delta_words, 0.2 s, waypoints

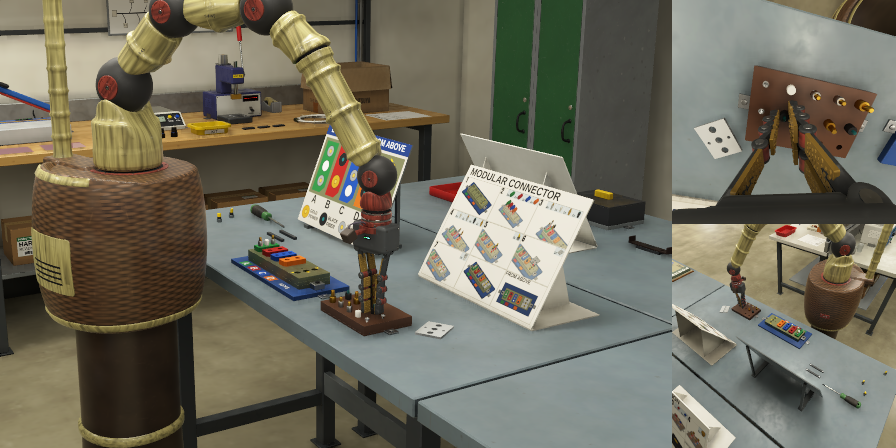R 82 681 1887, -1 100 0, -71 -1 70, 13. Base. Camera 725, 0 26 97, 100 0 0

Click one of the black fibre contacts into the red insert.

R right 0 tipaway 0 close 7
